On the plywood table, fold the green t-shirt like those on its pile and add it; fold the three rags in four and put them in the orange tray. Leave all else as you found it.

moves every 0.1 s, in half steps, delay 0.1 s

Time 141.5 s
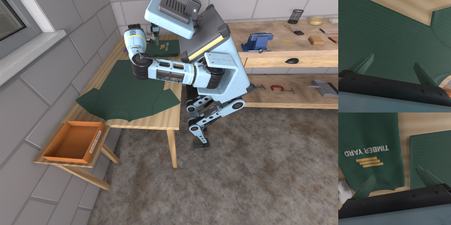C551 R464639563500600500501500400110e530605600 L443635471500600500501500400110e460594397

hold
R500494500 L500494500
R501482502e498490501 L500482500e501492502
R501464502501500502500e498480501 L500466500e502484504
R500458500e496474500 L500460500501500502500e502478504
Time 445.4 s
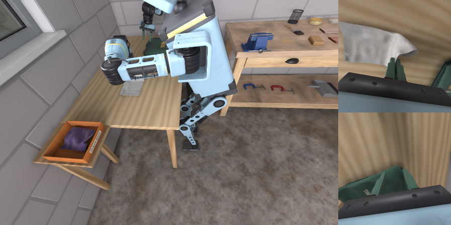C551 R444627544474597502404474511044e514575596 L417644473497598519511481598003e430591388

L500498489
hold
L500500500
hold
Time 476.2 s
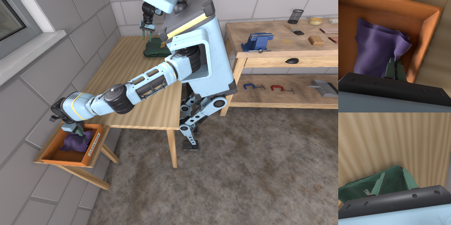C551 R444627544474597502404474511044e514575596 L359668354489599493511509599004e441600350

L501496493
L500482491502500499500
L499462487504500500500
L499448487506500499500
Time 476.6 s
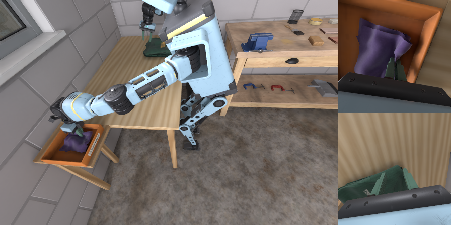C551 R444627544474597502404474511044e514575596 L359666353489599493512508599004e441599349

L498444486
L497446484504500500500
L496448482504500500500
L496448480504500500500
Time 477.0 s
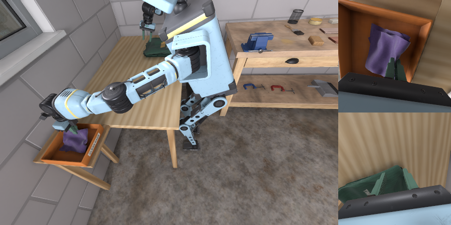C551 R444626544474597502404474511044e514575596 L359655349489599497512504599004e442594347

L496446480504500500500
L496446480504500500500
L495446483503500501500
L494448487501500502500
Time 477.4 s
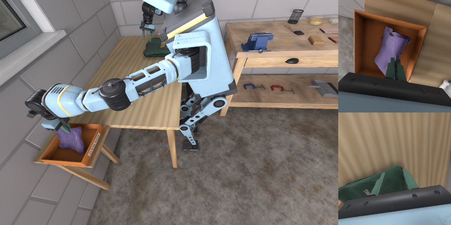C551 R444626544474597502404474511044e514575596 L358643345488599501512501599004e441589347

L496452491501500502500
L497458493501500502500
L498470495501500502500
L498478496
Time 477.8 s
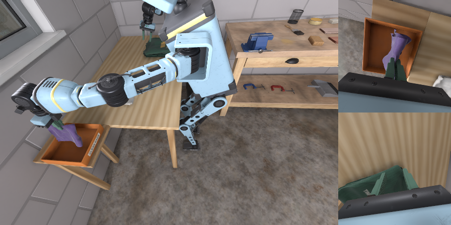C551 R444627544474597502404474511044e514575596 L357633343487599502512500599004e441585347

hold
L499496498
hold
hold
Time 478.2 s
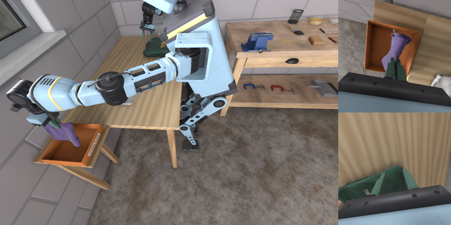C551 R444627544474597502404474511044e514575596 L357630342486599502512500599004e441583347

hold
hold
hold
hold
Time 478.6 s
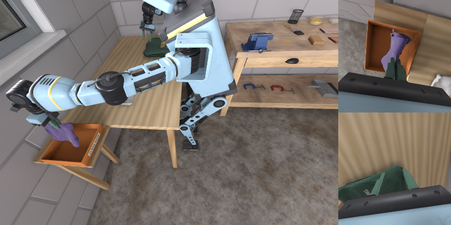C551 R444627544474597502404474511044e514575596 L357630342486599502512500599004e441583347

hold
hold
hold
hold
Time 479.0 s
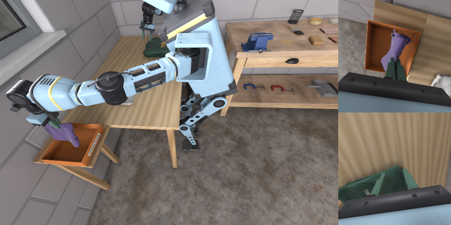C551 R444627544474597502404474511044e514575596 L357630342486599502512500599004e441583347

hold
hold
hold
L501484502501496502500
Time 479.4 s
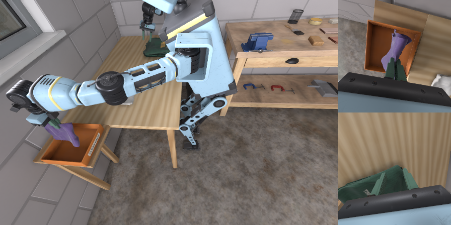C551 R444627544474597502404474511044e514575596 L357630342486599502512500599004e441583347

L501466506501492502500
L500448511501488502500
L501442517503484501500
L503450521504478500500
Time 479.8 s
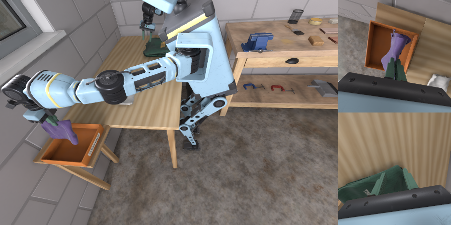C551 R444626544474597502404474511044e514575596 L357624343485599501506500600004e441580347

L503466527504474500500
L504482533504472500500
L505490537504470500500
L507494541504470500500
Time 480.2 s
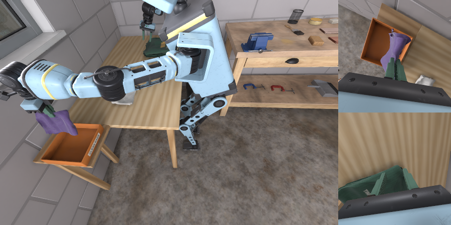C551 R444627544474597502404474511044e514575596 L358616349485599502488497599004e442577347

L507496545506470499500
L508496549506470499500
L509496551506470499500
L510498552504470500500
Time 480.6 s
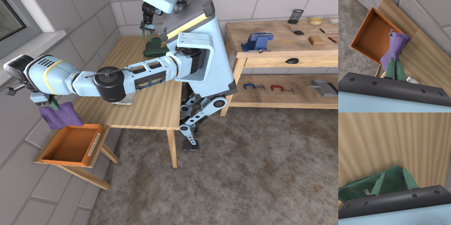C551 R444627544474597502404474511044e514575596 L359614358484599502466493594004e442578346

L508498553504470500500
L508498553506470499500
L508498553505470498500
L507502551505470498500
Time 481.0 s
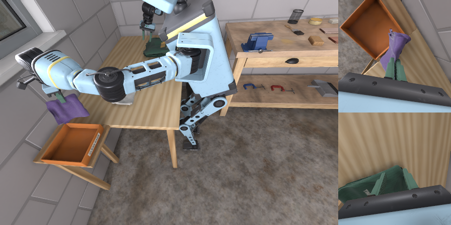C551 R444627544474597502404474511044e514575596 L361614370484599502446490584004e442578347

L507502551504470500500
L508504549504470500500e492496512
L507506551504470498500e492496517
L507508551505470498500
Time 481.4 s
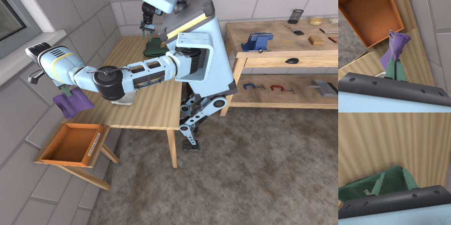C551 R444626544474597502404474511044e514575596 L363614381484599501429488569004e440578350

L507514551505470498500
L507510551504470500500
L507516551504470500500
L508518553506470499500
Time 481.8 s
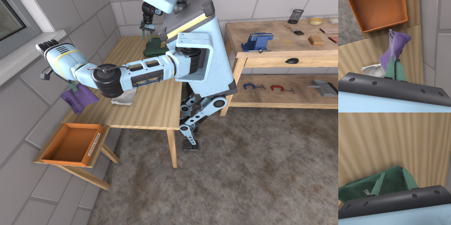C551 R444627544474597502404474511044e514575596 L365617392485599501415487551004e438579353

L508520553505470498500
L508520553504470498500
L509520555504470498500
L507520550504474498500
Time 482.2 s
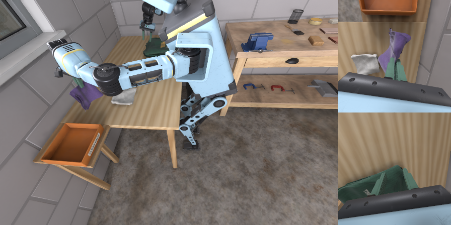C551 R444627544474597502404474511044e514575596 L366621403486599501406486531004e435581358

L505518541504478500500
L505514531503484501500
L503508521502488499500
L502504510
